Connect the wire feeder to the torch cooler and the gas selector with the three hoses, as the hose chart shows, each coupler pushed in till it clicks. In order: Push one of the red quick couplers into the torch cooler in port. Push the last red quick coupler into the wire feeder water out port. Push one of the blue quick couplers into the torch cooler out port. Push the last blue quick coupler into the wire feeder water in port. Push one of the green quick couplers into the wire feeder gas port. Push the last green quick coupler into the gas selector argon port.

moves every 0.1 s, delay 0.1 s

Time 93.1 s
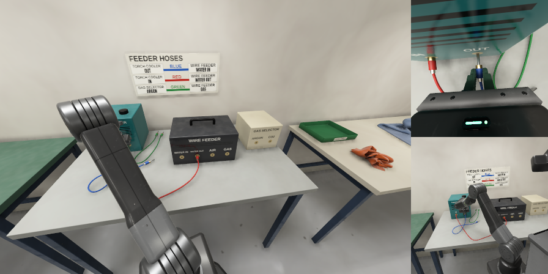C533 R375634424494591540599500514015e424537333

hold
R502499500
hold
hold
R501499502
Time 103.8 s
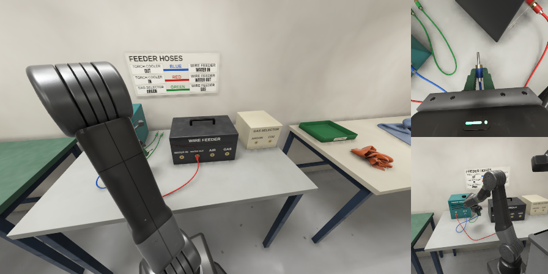C533 R420616390522591534585500447015e452515305

R525491481500483500500
R527496483499483500500
R528501485499483500500
R527508490500483500500
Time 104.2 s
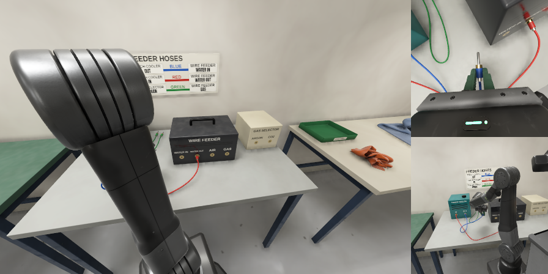C533 R431612382512592538596500471015e465511292

R525515494500483500500
R521518498500484500500
R517518500500486500500
R511514501500490500500
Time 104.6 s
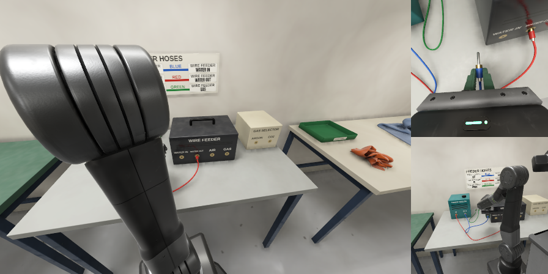C533 R442618379501592540600500497015e471510287

R506509501500494499500
R503505501500497499500
R502503500499498500500
R502502500
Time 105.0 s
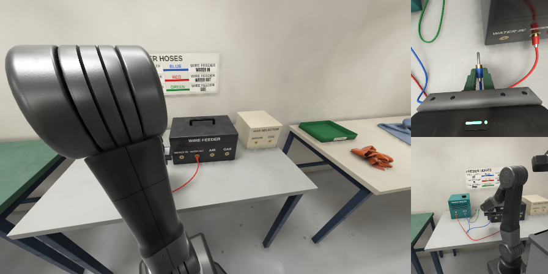C533 R445622379497592540600500508015e470511289

R501501500500499500500
hold
R500500500
hold
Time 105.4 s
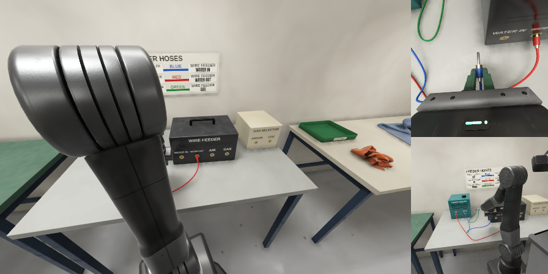C533 R445623379496592539600500509015e470511289

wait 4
R500501500
hold
hold
hold
R504502501
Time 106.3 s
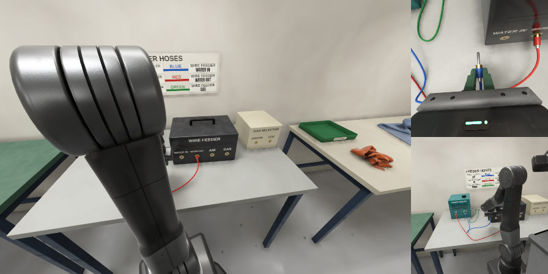C533 R445623379496592539600500509015e470511289

R510505503
R518509506
R524513508
R527515509
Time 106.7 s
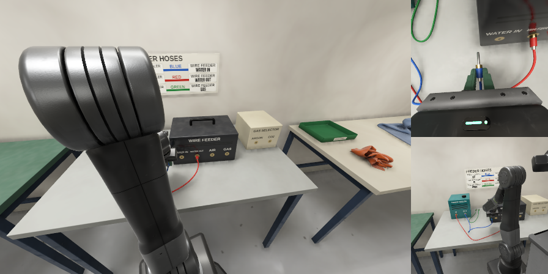C533 R451626381496592539600500509015e469511291

R528515510
R525513511
R520511511
R511506511
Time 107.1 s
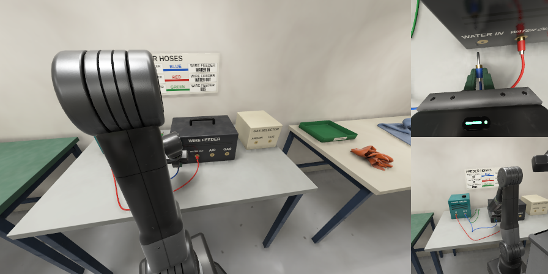C533 R462633386496592539600500509015e468512299

R503502512
R500500510
R499499509
R499499508
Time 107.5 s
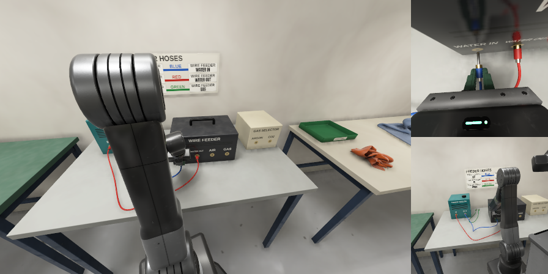C533 R464634391496592539600500509015e467513304

R499499507
hold
hold
hold
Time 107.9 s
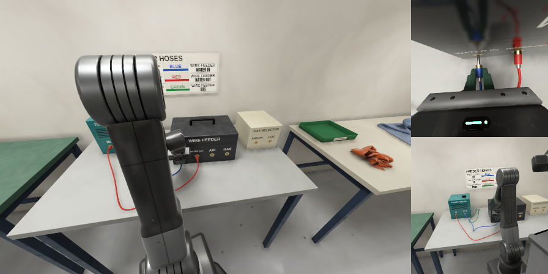C533 R464634393496592539600500509015e467513306

R500500503
R499500506
R499499508
R499500510
R499500513501500500500
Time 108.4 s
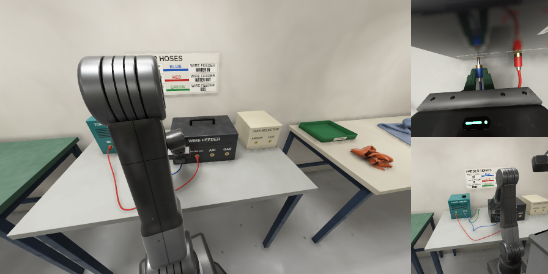C533 R464634395497592539600500509015e467514308

R499500512502500500500
R498500515
R498500515
R499500511
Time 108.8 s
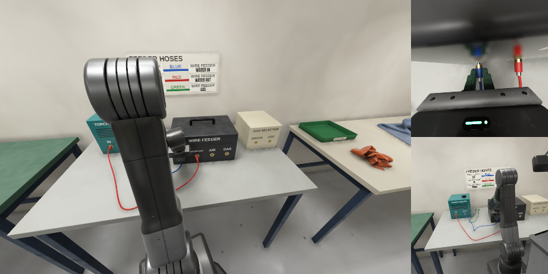C533 R463634399497592539600500509015e466514312

hold
hold
R499499505
R499499503501500500500
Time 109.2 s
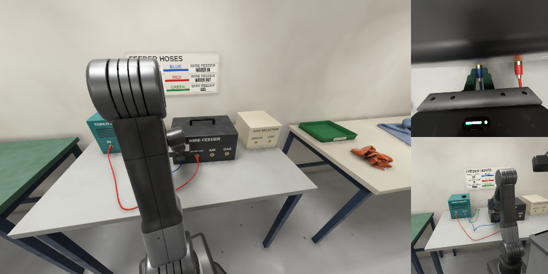C533 R463634400497592539600500509015e466515313

R500499500
R500499498500500500500
hold
R500499498
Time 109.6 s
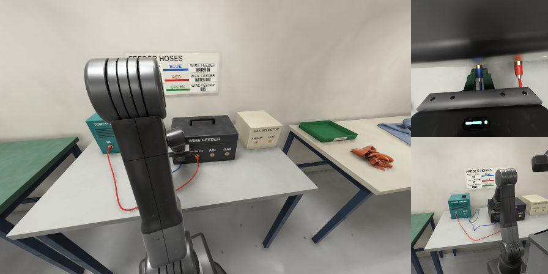C533 R463634399497592539600500509015e466514311

hold
hold
R500499498500500500520
hold
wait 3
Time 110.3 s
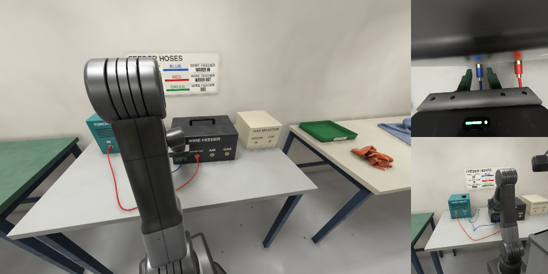C533 R463634398497592539600500509035e466514311

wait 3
R500494497
R500486494
R499475490
R494466486
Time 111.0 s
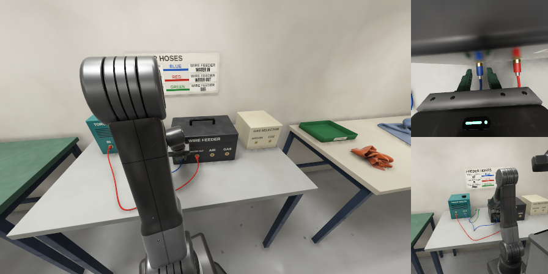C533 R463631397497592539600500509035e467513307

R482464481500499500500
R469467479500498500500
R459474480500498500500
R455481485500498501500
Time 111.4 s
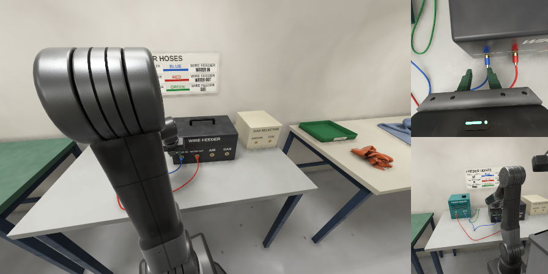C533 R455617390496592539599500511035e470511292

R455486500500497501500
R458490517500497500500
R464495533501497500500
R470498543
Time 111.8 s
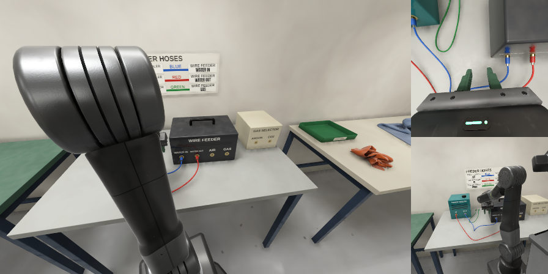C533 R436609390495592540599499514035e468511292

R476499548500498501500
R480500550501497501500
R483501550501497501500
R485502551501497500500
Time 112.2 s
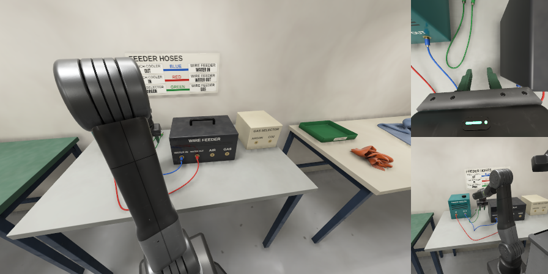C533 R425609411493591540598500518035e458515309

R487504551501497500500
R488505551502497501500
R488506551502497501500
R489508551
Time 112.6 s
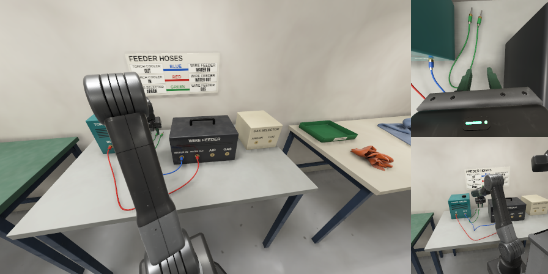C533 R419611433491591540598500522035e450523328

R490512550501498500500
R491514549501497500500
R492518548501497501500
R493522546501497501500
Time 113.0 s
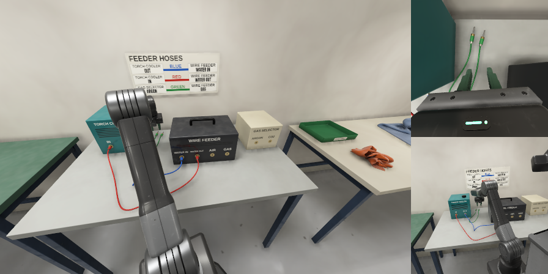C533 R415616456490591541597500526035e444536346

R496524541502498500500
R498524534502498500500
R499519524
R500513515501499501500
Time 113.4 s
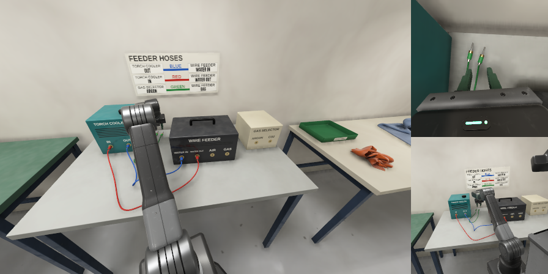C533 R413627474488590541596500529035e440553362

R500507507
R501504504
R500502502
R500501501
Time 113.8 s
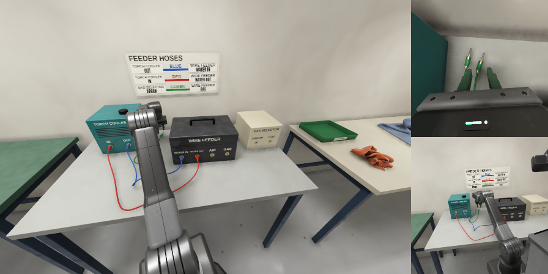C533 R413632479487590542595500530035e440559366

hold
R500500499
hold
hold
hold
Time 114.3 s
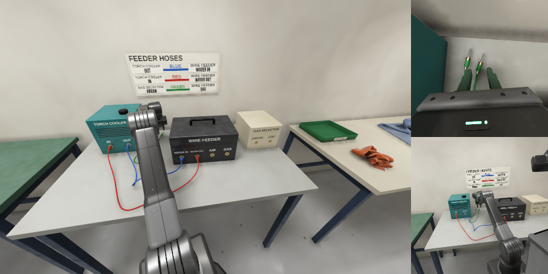C533 R413632480487590542595500530035e439560366

hold
hold
hold
R501498498
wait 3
R499504500
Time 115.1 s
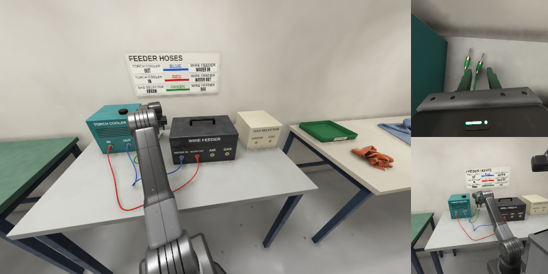C533 R413632479487590542595500530035e440559366

R499510501501501500500
R498519503502502500500
R497524504502502500500
R497523504501502501500
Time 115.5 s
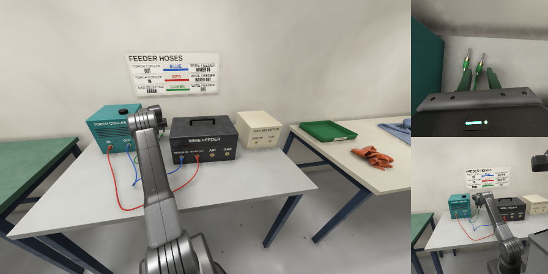C533 R412638481487589543596500528035e439561367

R498518504
R499513503
R500509502
R500506501
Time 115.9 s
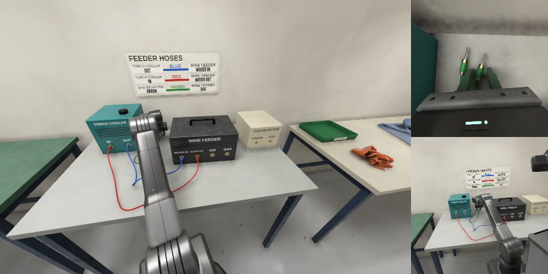C533 R411646483487589544596500527035e437566370

R500503501
hold
hold
R500501500501500500466
hold
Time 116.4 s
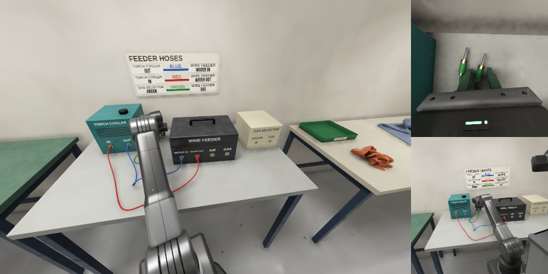C533 R411647483487589544596500527035e437568371

hold
hold
hold
hold
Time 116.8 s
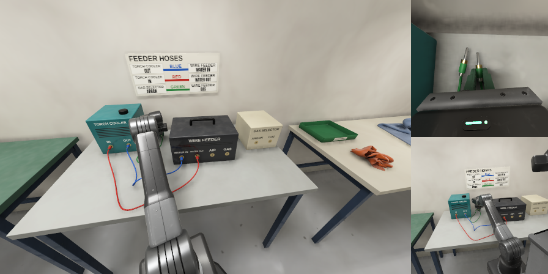C533 R411647483487589545596500527015e437567371

hold
hold
R501496498
R501490497
R501478495
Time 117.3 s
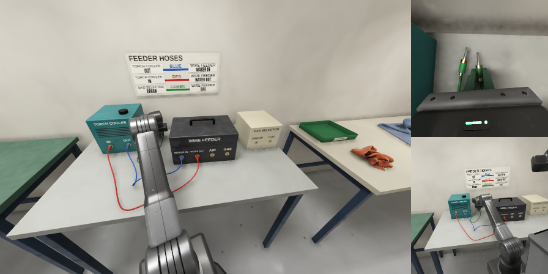C533 R411646483487589545596500527015e437567370

R502470493
R502467493
R502469493499500500500
R502476495
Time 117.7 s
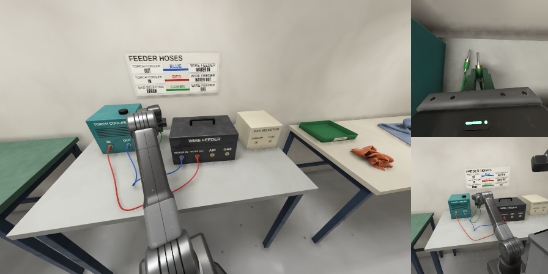C533 R412634481487589545596500527015e438561367

R501485496
R501493498
R500497499
hold
